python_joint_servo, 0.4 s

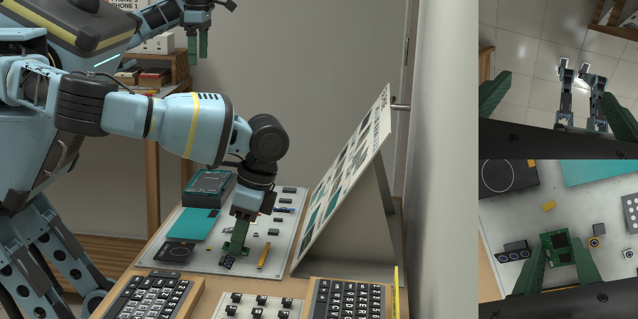R joints 119 49 -104 71 -79 91 -159, 548 -406 871, -23 0 -97, 1 100 0, 33. L joints 140 57 -77 131 122 -105 80, 329 231 1105, 0 0 -100, 0 -100 0, 110. Torso joints 401. Base. Camera 757 -1616 1405, -16 94 -29, 98 17 1
right.servo_j([2.082, 0.861, -1.824, 1.237, -1.387, 1.584, -2.780])
right.gripper.move(0.033)
left.servo_j([2.450, 0.992, -1.346, 2.286, 2.124, -1.830, 1.394])
left.gripper.move(0.110)
torso.move(0.401)
base.move(0.000, 0.000, 0.000)

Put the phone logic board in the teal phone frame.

right.servo_j([2.123, 0.882, -1.805, 1.336, -1.384, 1.608, -2.699])
right.gripper.move(0.028)
left.servo_j([2.450, 0.993, -1.346, 2.286, 2.124, -1.830, 1.393])
